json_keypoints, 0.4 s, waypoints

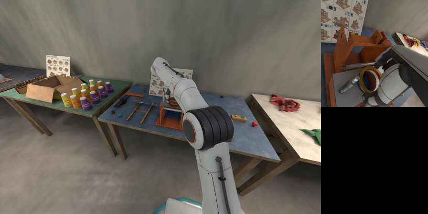R 699 252 170, 0 -1 -100, 70 -72 1, 58, tips 21 13 177, 21 121 178, 9 64 90, -14 60 80, -31 59 72. Base. Head 15 37. Camera 26 180 606, 77 21 -60, 26 -97 0
{"arm": {"points": [699.3, 252.7, 290.0, 672.1, 279.6, 169.7, 726.3, 223.5, 170.2], "thumb": [21.4, 13.0, 176.6], "index": [21.0, 120.8, 178.0], "middle": [8.9, 63.8, 89.6], "ring": [-14.4, 60.4, 79.8], "little": [-31.1, 59.4, 72.2]}, "base": [0.0, 0.0, 0.000], "head": [0.264, 0.646]}

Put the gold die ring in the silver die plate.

{"arm": {"points": [710.6, 262.0, 282.3, 679.4, 273.5, 163.0, 722.4, 229.0, 163.5], "thumb": [22.0, 31.7, 175.4], "index": [22.3, 102.1, 177.1], "middle": [9.0, 63.3, 89.9], "ring": [-13.9, 59.0, 80.9], "little": [-30.4, 59.0, 72.5]}, "base": [0.1, 0.0, 0.000]}
